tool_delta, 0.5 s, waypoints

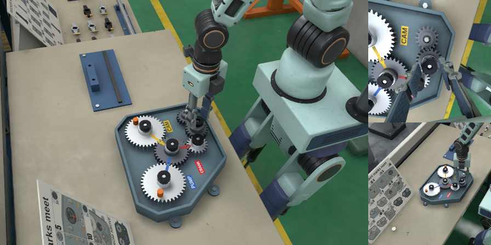R 90 727 653, 0 100 0, 71 -1 70, 40. Base. Camera 828, 5 75 65, 100 -7 0

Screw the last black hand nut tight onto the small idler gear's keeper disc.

R500499500501500500479 B500500500
